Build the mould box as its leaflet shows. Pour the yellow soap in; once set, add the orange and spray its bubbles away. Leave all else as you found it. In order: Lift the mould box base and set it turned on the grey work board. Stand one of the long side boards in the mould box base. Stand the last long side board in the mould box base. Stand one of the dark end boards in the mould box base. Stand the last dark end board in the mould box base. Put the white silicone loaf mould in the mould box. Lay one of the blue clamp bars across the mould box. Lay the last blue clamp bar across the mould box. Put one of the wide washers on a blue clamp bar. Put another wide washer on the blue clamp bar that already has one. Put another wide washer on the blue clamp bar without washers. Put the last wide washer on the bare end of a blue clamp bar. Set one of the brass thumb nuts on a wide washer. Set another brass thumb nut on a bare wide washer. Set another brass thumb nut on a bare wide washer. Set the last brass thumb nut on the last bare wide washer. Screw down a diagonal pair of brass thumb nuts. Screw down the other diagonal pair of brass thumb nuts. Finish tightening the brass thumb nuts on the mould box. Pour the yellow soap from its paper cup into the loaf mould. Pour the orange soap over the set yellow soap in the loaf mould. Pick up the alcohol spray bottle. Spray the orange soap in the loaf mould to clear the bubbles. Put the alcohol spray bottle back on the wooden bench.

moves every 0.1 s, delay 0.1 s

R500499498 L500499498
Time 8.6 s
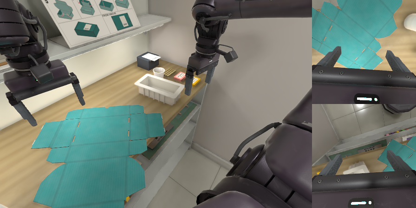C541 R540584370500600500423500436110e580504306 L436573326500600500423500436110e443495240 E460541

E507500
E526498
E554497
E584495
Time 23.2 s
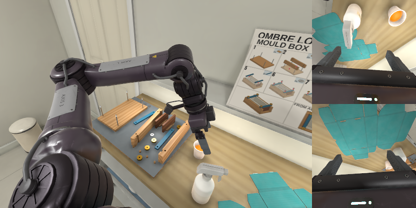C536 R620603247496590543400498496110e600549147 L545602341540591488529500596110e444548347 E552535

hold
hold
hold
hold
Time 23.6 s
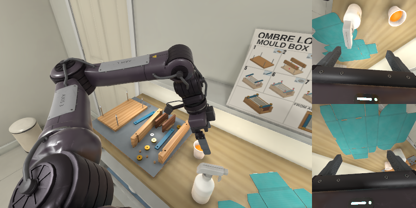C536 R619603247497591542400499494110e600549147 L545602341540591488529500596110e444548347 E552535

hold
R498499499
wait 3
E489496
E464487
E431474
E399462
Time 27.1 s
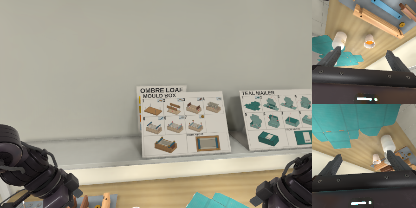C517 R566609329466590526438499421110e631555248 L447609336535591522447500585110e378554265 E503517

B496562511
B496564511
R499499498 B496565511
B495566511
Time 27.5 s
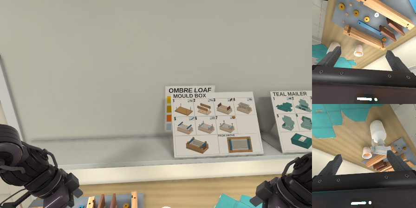C517 R566609329466590526438499421110e632555248 L447609336535591522447500585110e379554264 E503517

B495566512
B495566512
B495566512
B495565511
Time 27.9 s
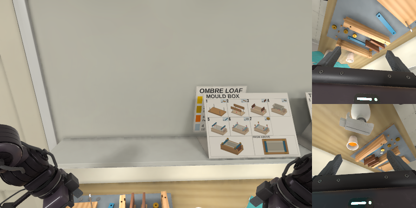C517 R566609329466591526438499421110e632555248 L447609336535591522447500585110e379554265 E503517

B495564511
B495562511
B496560511
B496557510
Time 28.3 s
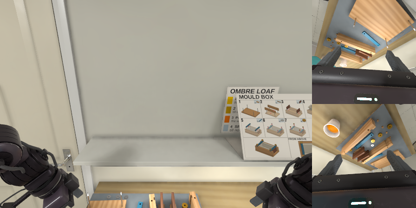C517 R566609329466591526438499421110e632555248 L447609336536591522447500585110e379554264 E503517

B496554509
B497550509
B497547508
B497543507
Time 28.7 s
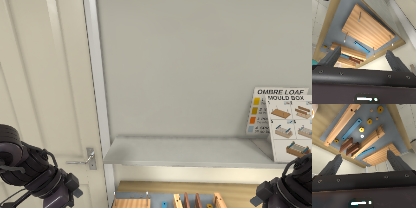C517 R566609329466591526438500421110e632555248 L447609336536591522447500585110e379554265 E503517

B497539507
B498534506
B498529505
B499524504
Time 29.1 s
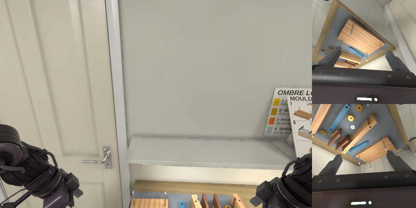C517 R567609329466591526438500421110e631555249 L447609336536591522447500585110e378554264 E503517

B499519504
B499513502
B499508501
hold
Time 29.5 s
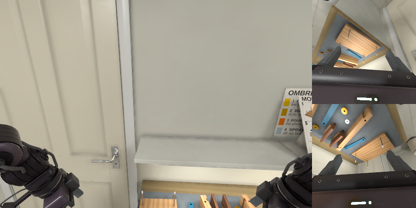C518 R567609329466591526438500421110e630555249 L447609336536591522447500585110e377554264 E503517

hold
hold
hold
hold
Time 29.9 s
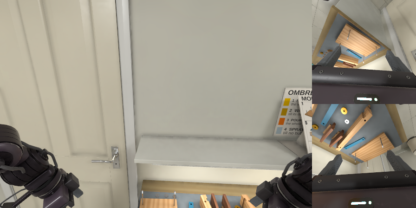C517 R566609329466590526438499421110e628555249 L447609336535591522447500585110e375554264 E503517

hold
E498503
E489521
E473552
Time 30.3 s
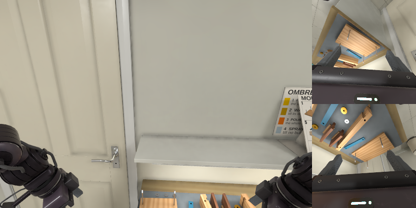C518 R566609330466591526439499421110e629555249 L446609336535591522447500585110e375554263 E503518

E456584
E445606
E444609
E453592
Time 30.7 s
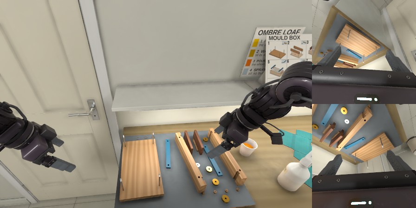C538 R546602342462590519454499411110e622548275 L427601326531591528432500573110e371547241 E492538

E469560
hold
hold
hold
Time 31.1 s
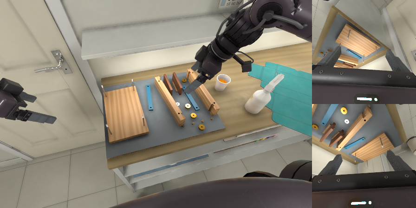C554 R530597350460590514467499406110e615543294 L415596318527591532423500563110e371542226 E484553

hold
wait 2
R492504503500503500460 L505504500500505501460
R483509509501507499460 L511509502500511502460
R473516516502512499460 L516516505499517503460
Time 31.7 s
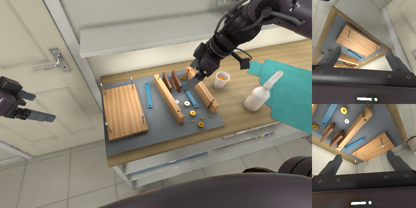C554 R528597351460590514466499406110e614543296 L415597318527591531424500565110e370542227 E484554

R466521520502516499500 L520520506499522504500
R462524522503518500460 L523523507499526505500
R461525523504519501460 L524524507499527505460
R461525522505519502462 L524524506500527504460e512495536
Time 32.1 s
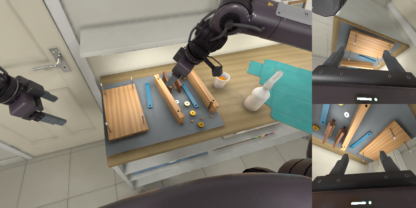C554 R515606359466591525446503416070e604542307 L424606320530593521449497586087e373540238 E484554

R461525522507520503500e459504528 L524523505500528504460
R461524521508520504500 L523522505500528504462
R460524522508520505500 L522523506499527503500
R459524522509519507500 L522523506499527503500
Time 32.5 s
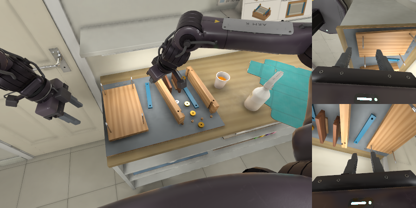C554 R497618370472586542423507436032e586544319 L434617323530595507490496599051e379538254 E484554

R460523522510518508500 L522522506499527503500
R463521521509516508500 L520519505499525502500
R468518518509514508500e460518507 L517516504499522501500
R476513513507510507500 L513511502500516501500
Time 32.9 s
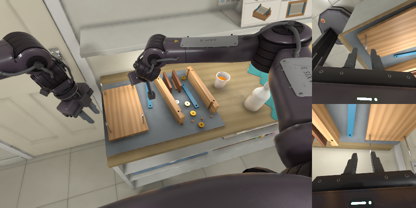C554 R480629379478577559408504460032e567553326 L444627326526596493531499595032e389539269 E484554

R485508508505506504500 L509506500500510501500
R493503503503503502500 L505502500500505501500
hold
R501499500
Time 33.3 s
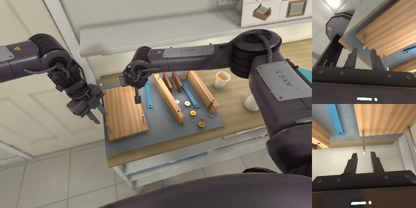C554 R472633384480571567404500471032e558557327 L448630327523597488547500588032e394539275 E484554

hold
hold
hold
hold
R502499499
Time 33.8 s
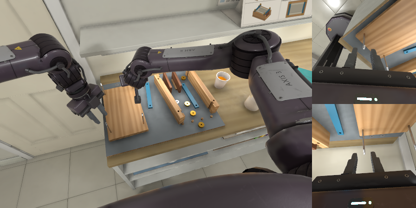C554 R472633384479571568404500471032e558557327 L448630327523597488547500588032e395539275 E484554

hold
hold
hold
R498505505 L503508498
R496511510 L505515497
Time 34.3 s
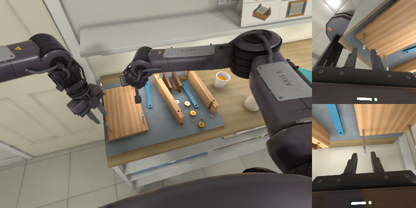C554 R472633384479571568404500470032e558557327 L448630327523597488547500588032e394539275 E484554

R496513512 L505518497e503507505
R497512512 L504518497e503508505
R497511511 L505517496500499500500e504508505
R497511510 L505515497e504509505
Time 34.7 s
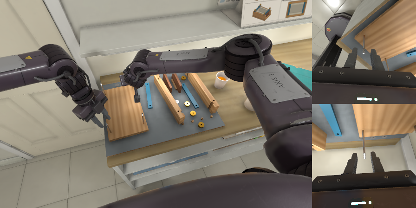C554 R470639390479571568404500471032e555560326 L449638326523597488547500588032e395542276 E484554

R497509508 L504513497e504509505
R498507507 L503511497
R500504504 L502507498
R501501500
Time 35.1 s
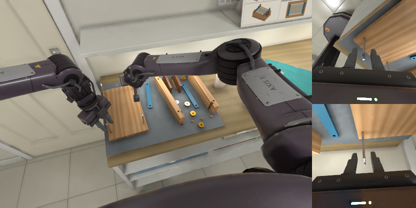C554 R469643394479571568404500471032e551562326 L451644326523597488546500589032e396546278 E484554

hold
R501499498500500500468 L501499498500500500468
hold
L500499499
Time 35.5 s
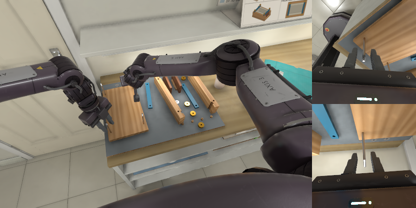C554 R469644395479571568404500470032e551562326 L451645326523597488546500589032e396546278 E484554

hold
hold
hold
hold
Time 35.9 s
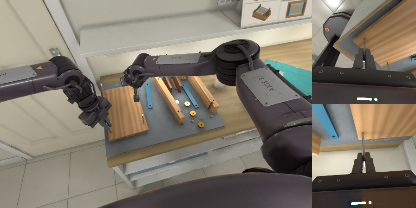C554 R469644394479571567404500470006e551563326 L451645326523597488546500589006e396546278 E484554

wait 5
L501499500
hold
hold
R501493499 L501494499
R501488498500499500500 L503489498500499500500
R501486493500495500500 L512487491500496500500
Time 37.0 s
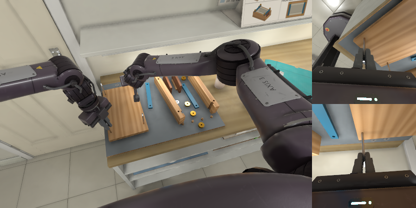C554 R469644394479571567404500470006e551562326 L452644325523596487546500589005e396546277 E484554

R500487486501491501500 L522489482501492500500
R499489480501488501500e514490501 L530493476501488500500
R497491479500485500500e513489501 L534492476500485500500
R495495479500484500500e510494500 L534494479500484499500e503507504
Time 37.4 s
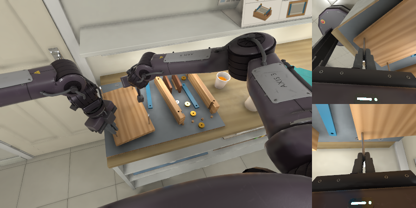C554 R468640389469570564410500456006e557558326 L461641318524597492532499595006e394546275 E484554

R493498481500484500500e509496500 L532496483500484499500e507505506
R491498482500484500500e507495500 L531497487500484499500
R490497482500484500500e505496500 L530497489500484500500
R490496480500484500500 L529496490500484500500
